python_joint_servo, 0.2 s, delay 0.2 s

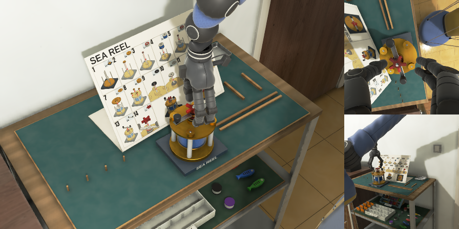R joints 126 24 -117 123 -63 21 33, 609 -43 195, 1 0 -100, -90 44 -1, 72, tips 0 -49 178, 15 46 178, -15 46 178. Torso joints 673. Base. Camera 54 594 1039, 49 -49 -72, -70 -72 1
arm.servo_j([2.198, 0.421, -2.039, 2.152, -1.104, 0.362, 0.573])
arm.gripper.move(0.072)
arm.move_thumb(0.000, -0.049, 0.178)
arm.move_index(0.015, 0.046, 0.178)
arm.move_middle(-0.015, 0.046, 0.178)
torso.move(0.673)
base.move(0.000, 0.000, 0.000)

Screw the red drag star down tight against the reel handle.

arm.servo_j([2.212, 0.445, -2.039, 2.216, -1.094, 0.349, 0.610])
arm.move_thumb(0.000, -0.048, 0.177)
arm.move_middle(-0.015, 0.047, 0.178)
torso.move(0.674)
